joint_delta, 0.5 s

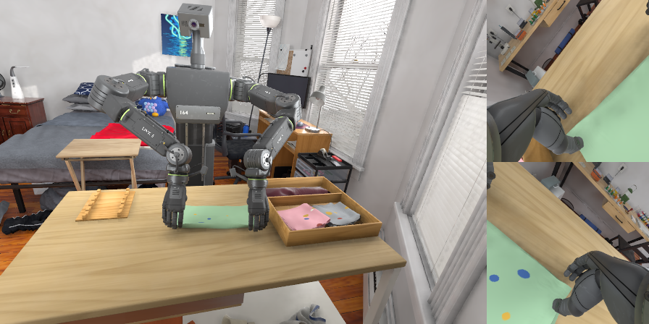R joints 90 21 -121 84 68 -57 85, 561 -90 36, -26 1 -96, 95 -17 -26, 40, tips 13 13 104, 17 66 105, 3 66 105, -11 66 102, -23 68 92. L joints 86 26 -115 73 75 -48 48, 604 133 34, -25 8 -96, -95 17 26, 41, tips 13 -13 105, 18 -66 105, 4 -66 105, -11 -66 102, -23 -67 92. Torso joints 733. Base. Camera 1226 -97 499, -89 26 -37, 25 96 8

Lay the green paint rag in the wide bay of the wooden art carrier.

R523517503538483502493520t500489500i500511500m500510500r500511500l500509499 L519524506540487506498518t500509500i500491500m500489500r500489500l500490499 B500500500
